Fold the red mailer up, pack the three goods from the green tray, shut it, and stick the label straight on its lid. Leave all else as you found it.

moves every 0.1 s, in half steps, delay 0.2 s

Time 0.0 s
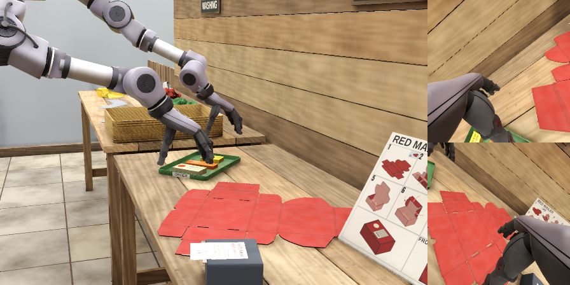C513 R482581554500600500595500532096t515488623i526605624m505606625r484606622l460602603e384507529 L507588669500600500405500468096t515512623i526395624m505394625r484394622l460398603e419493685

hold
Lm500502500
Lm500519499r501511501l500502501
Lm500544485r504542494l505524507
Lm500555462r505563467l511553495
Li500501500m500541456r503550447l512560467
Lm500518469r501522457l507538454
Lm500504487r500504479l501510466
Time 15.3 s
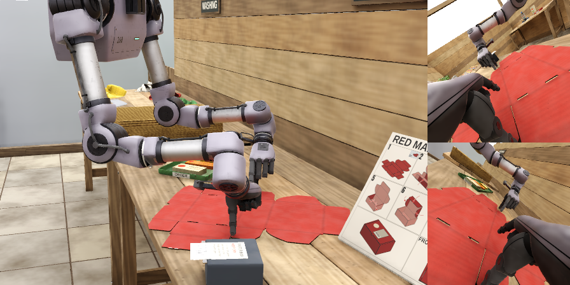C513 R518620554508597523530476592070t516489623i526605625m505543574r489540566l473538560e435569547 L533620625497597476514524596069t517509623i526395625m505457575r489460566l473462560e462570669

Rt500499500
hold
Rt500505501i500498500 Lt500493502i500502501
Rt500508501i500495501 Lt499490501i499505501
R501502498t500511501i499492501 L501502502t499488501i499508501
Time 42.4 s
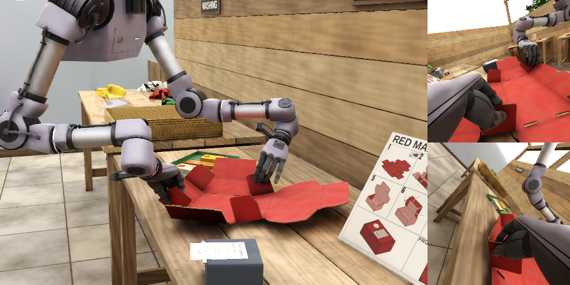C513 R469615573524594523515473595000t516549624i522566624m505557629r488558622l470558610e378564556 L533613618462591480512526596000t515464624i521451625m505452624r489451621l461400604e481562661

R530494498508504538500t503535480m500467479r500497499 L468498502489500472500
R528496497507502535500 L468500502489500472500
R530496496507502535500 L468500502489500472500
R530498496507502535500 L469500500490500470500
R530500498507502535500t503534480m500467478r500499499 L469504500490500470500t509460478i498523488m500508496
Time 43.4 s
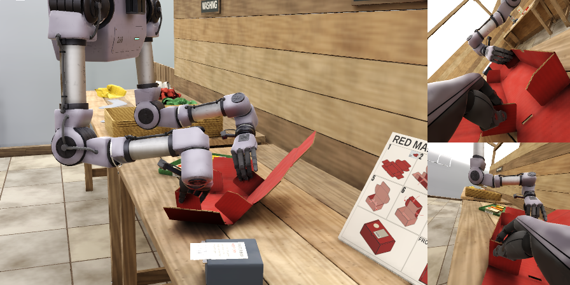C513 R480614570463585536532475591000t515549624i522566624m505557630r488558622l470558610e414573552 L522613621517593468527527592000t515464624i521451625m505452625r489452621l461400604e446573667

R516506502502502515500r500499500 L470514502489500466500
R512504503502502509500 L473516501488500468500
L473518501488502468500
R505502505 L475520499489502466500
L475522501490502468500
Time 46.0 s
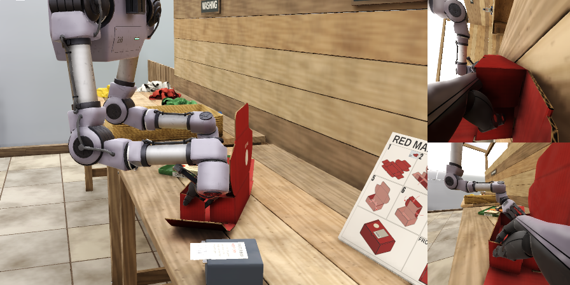C513 R483615569449577540536477590000t515547624i522566624m505557629r488557621l469559610e425572551 L512622621563564457541519589002t512467624i521448626m505452624r489451621l462404606e418570674

Rt500499500m500500499r500500499
R501500502i500501500m500501500r500501499l500501500 Lt504489498l500499500
R499498502t499500499i500502500l500502500 Lm500500499r500499500
R500492500501500498500t499500499i500502500m500501500r500502500l499503500
R501482496500500494500t500498499i500504500m500502499r500503500l499503500 Ll500501500
R501462490500502484500t500492499i501507501m500505498r499507501l499507500
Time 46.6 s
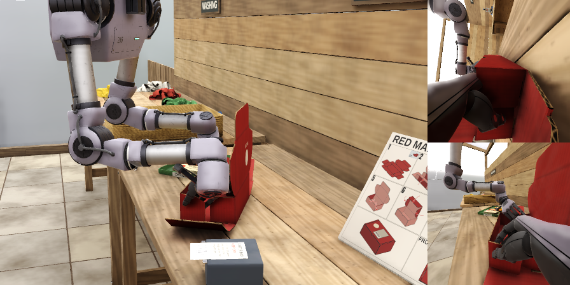C513 R483615569450577540537478590004t516544625i522567624m505559630r488559621l469559610e425572551 L512622621563565457541519589002t512467624i521448626m505452625r489450621l462405607e418570674

R500444484501506473500t500484499i501511501m500510498r499510501l498510500 Lr500499501l500501501
R497434474501506465500t500483500i501513501m500510498r499511501l498509500 Ll500502501
R493434465502506463500t500485501i501513501m500509498r499511500l498510500
R491442450504504462500t500488500i501513500m500508498r499511500l498510500 Lr500501500l500499500
R489450433504502464500t500489500i501512500m500509499r499511500l498509500 Ll500501500
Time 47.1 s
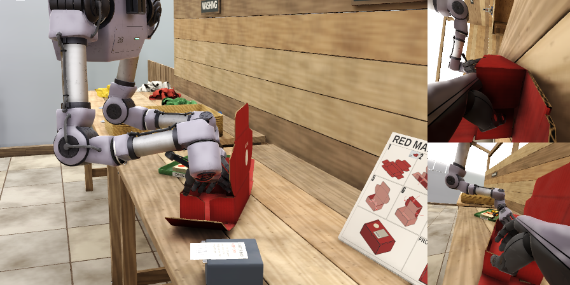C513 R484603566467585541535470589028t515531624i523579625m505568627r487569622l467569610e416571543 L512622621563565457541519589002t512467624i521448626m505452624r489449621l462408608e418570674

R490460423503502468500t500489500i501511500m500510500r499511500l498510500
R489468420502502469500t500490500i501509500m500509500r499509500l498509500
R489476433502502478500i500504500l499505500 Lr500501500l500499500
R494484453502502484500r500501500l500500499
R498494477i500498500r500499500l500500499
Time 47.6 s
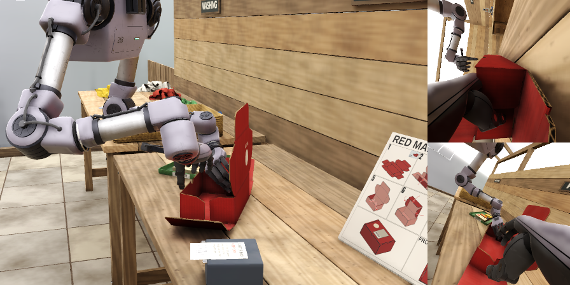C513 R483591550497590543525459588062t515513624i525599626m505582625r486586622l464586610e401555512 L512622621563565457541519589002t512467625i521449626m505452624r489450621l464413610e418570674

Ri500497500r500497500l500498500
Rr500497500
Ri500498500
Ri500498500
Ri500497500
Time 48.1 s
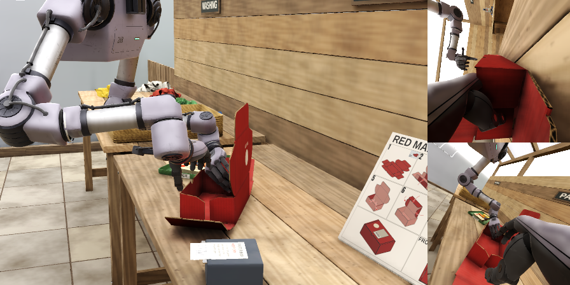C513 R483589544503590544523456587066t515510624i525597626m505584625r486585622l464585610e399547504 L512622621563565457541519589002t512467625i521449626m505452624r489451621l463411609e418570674

R497500497i500497500
Ri500497500
hold
R496500499i500498500
Ri500497500
Ri500497500
Rt500499500i500499500
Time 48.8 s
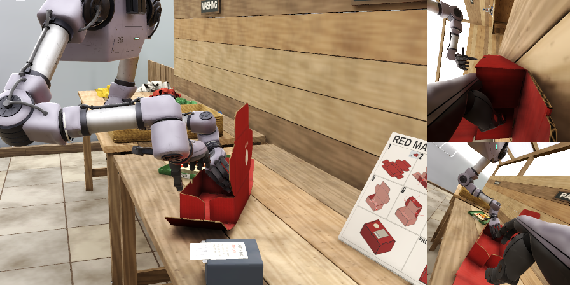C513 R482589543503590544523456587063t515510624i525592626m505584625r486585622l464584610e399547504 L512622621563565457541519589002t512467625i521449626m505452624r489451621l463411609e418570674

Rt500494501i500504500m500504500r501493498l500499500
Rt500487501i501510500m500511501r502472488l504482499
Rt500482499i501513499m500517500r503461469l508459484
Rt500484498i501508500m500517500r502465455l508456461
Ri501506499m500512499r501483459l505474455
Rl501493470
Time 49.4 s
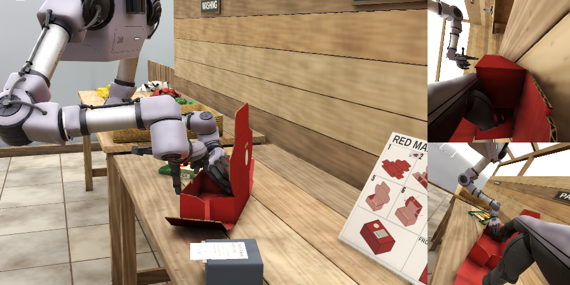C513 R482589543503590544523456587085t515497625i525600626m505595626r488557608l469563607e398547504 L512622621563565457541519589002t512467625i521449626m505452624r489451621l463411609e418570674

Rr500500491l499502487
Rr500500497l500501495
R497506489498500499500
R492518469496500499500
R486532446492500498500
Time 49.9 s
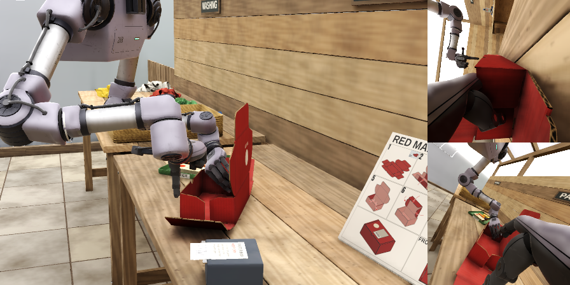C513 R482589543503590544523456587096t515487623i526605625m505607625r489540567l473538561e399547504 L512622621563565457541519589002t512467625i521449626m505452624r489451621l463411609e418570674

R480542428491500495500
R477548419489498495500
R476552415488498497500
R481558426484500500500
R485570442475500501500
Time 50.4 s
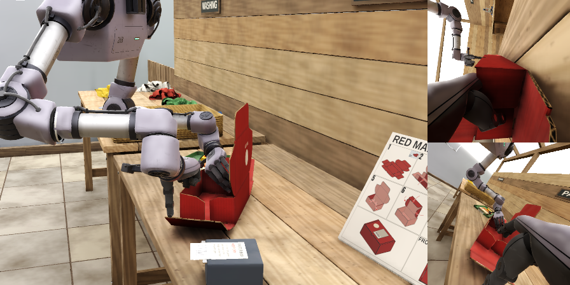C513 R479598528506592538521461590096t515487623i526605625m505607625r489540566l473537560e398542500 L512622621563565457541519589002t512467625i521449626m505452624r489451621l463411609e418570674

R493580467470500504500
R497588489467500507500
R501572513473500507500
R507542535484500504500
R511514549501500498500
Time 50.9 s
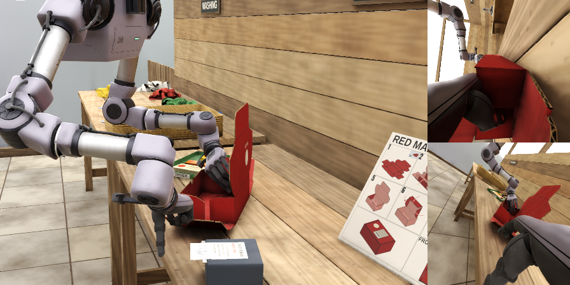C513 R476618515504598518521482596096t515487623i526605625m505607625r489540566l473537560e400550507 L512622621563565457541519589002t512467625i521449626m505452624r489451621l463411609e418570674

R510496553518500495500
R509484550531500492500
R511480551542500491500
R511476549539500492500
R511470551533500493500
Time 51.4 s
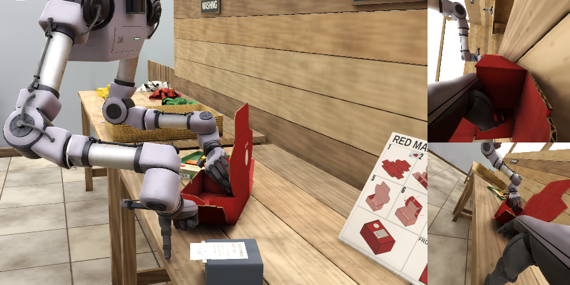C513 R478622528506597524521475595096t515487623i526605625m505607625r489540566l473537560e401557516 L512622621563565457541519589002t512467625i521449626m505452624r489451621l463411609e418570674

R506472545522500496500
R505476535513500497500
R502482521509500498500
R500492508
hold
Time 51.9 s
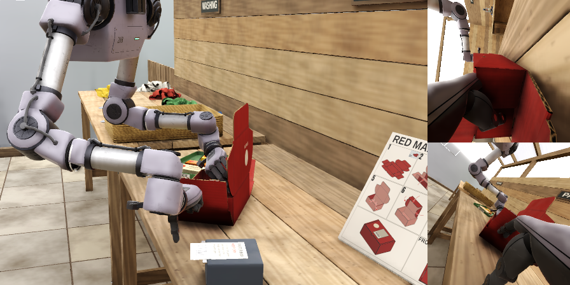C513 R482615541511587548519451585096t515487623i526605625m505606625r489540566l473537560e402559517 L512622621563565457541519589002t512467625i521449626m505452624r489451621l463411609e418570674

hold
R501494511504500499500t500503501i500497501m500497500
R503484526506500500500t500507502i499493501m500494500
R505478541509500498500t500510501i499491500m500491500
R509476550513500497500t500511501i499492500m500490500
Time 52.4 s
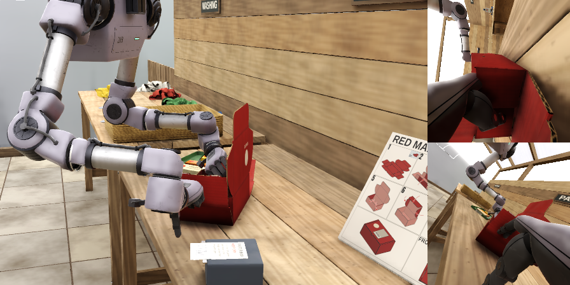C513 R482612544511585552518447583096t515489623i526602626m505603625r489540566l473537560e402559518 L513622621563565457541519589002t512467625i521449626m505452624r489451621l463411609e418570674

R511478557513500497500t500510500i500496498m500490500
R512482555509500498500t500510500i500496499m500490500
R510486553506500500500t500510500i500495499m500490500
R510488548t500511500i499493500m500495500
R508496548t500503500m500495500
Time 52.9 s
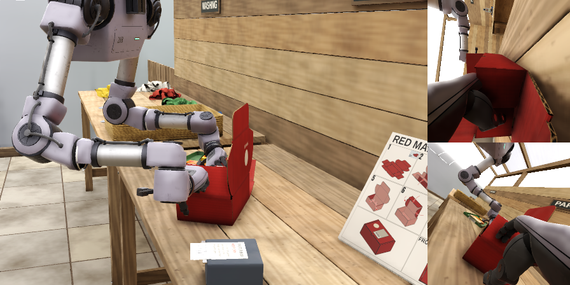C513 R485607557513580559517440578070t515504625i524589626m505589625r489540566l473537560e402563524 L513622621563565457541519589001t512467625i521450626m505452624r489451621l463411609e418570674

R508504548t500502500i500496500m500497500
R508514548498500499500t500499500i500499500m500499500
R507520543494500500500t501509499i500495500m500498500r500501498l500500498
R506522533489500503500t501520497i499490499m500493499r500500497l500500497
R501520519486500505500t502526495i499487498m500489498r500500497
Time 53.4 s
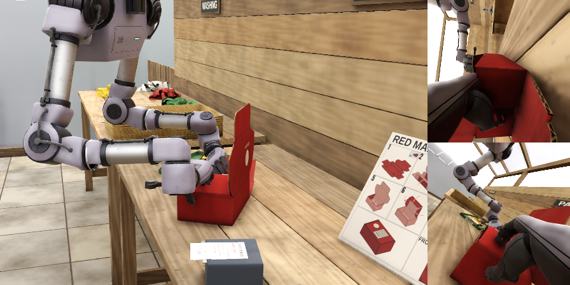C513 R488607571513579559517439578052t515512625i523580625m505578624r489540566l473537560e403568536 L513622621563565457541519589001t512467625i521450626m505452624r489451621l463411609e418570674

R499512510491500502500t499497500i500504500m500504501r500500501l500500501
Rt499493501i501508501m500507502
Rt500492501i501511501m500510502
Rt500496501r500500501
Ri500501500
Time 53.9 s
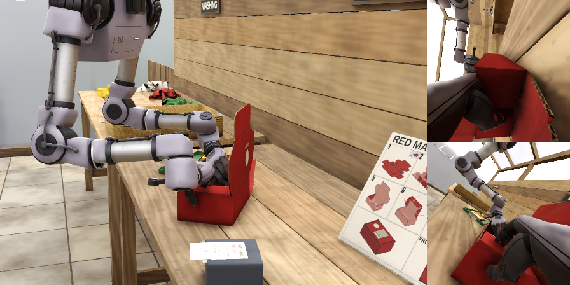C513 R489610574512584553518446582047t515515624i523577625m505578625r489540565l473537559e404570545 L513622621563565457541519589002t512467625i521450626m505452624r489451621l463411609e418570674

Rt500503500
Rt501511499i500496499m500496499r500500499l500500499
Rm500495499r500500498
Ri500497500l500501498
Rr500500498
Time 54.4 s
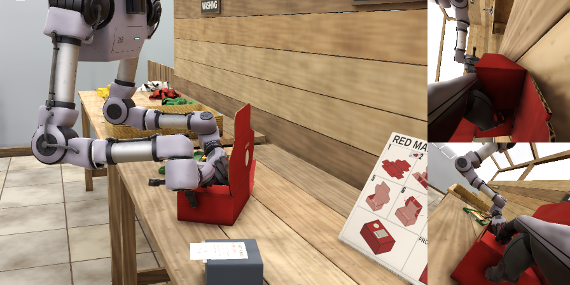C513 R489610574512584553518445582054t515512625i524580625m505582625r489540565l473537559e405571545 L513622621563565457541519589001t512467625i521450625m505452624r489451621l463411609e418570674

hold
R498502499497500497500
R498504499491500493500
R499506498485502488500i500497500m500497500
R497508495478502482500m500496500
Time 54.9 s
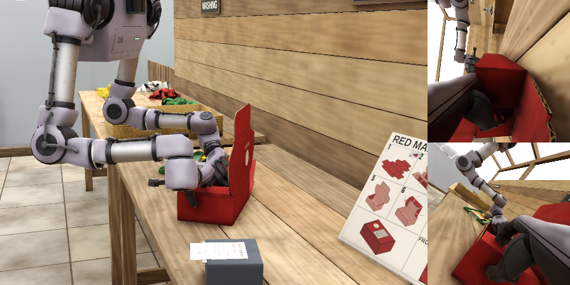C513 R489610574513585552517447583051t515514624i523579625m505580625r489540563l473538557e404571545 L513622621563565457541519589001t512467625i521450625m505452624r489451621l463411609e418570674

R498510493479502478500t499507500i500495500
R500512494481502478500i500494499m500496499
R500514494484502477500t498504499i500493499
R499516496487502478500t499504499i500493499m500497500
R500516494489502480500
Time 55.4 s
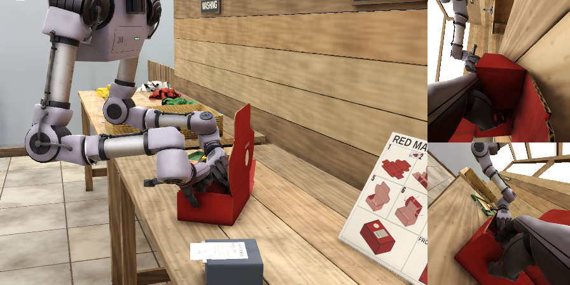C513 R490613573529588537510459591041t515521624i523578625m505575624r489540563l473538557e399570549 L513622621563565457541519589001t512467625i521450625m505452624r489451621l463411609e418570674

R502516494490502483500i500495500m500498500
R504514495493502488500t501504500m500498500
R504514493494502492500t501505500m500498500
R502512492493500494500t501506500i500495500m500497500
R500508494495500496500t500506499i499493499m500496499r500501499l500500499
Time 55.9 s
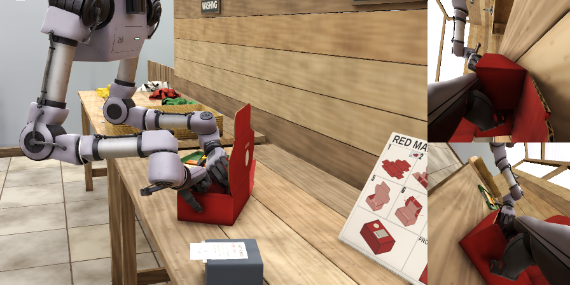C513 R491616571544585529506465594033t515525623i523574625m505572624r489540563l473538557e395570552 L513622621563565457541519589001t512467625i521450625m505452624r489451621l463411609e418570674

R497504495496502499500t500506499i499492499m500495499
R497504495t500507498i499491498m500495499
Rt500508498m500496499r500500499l500500499
R497502495498500499500t500509498i499492499m500496500
Rt501510498i499492499m500496499
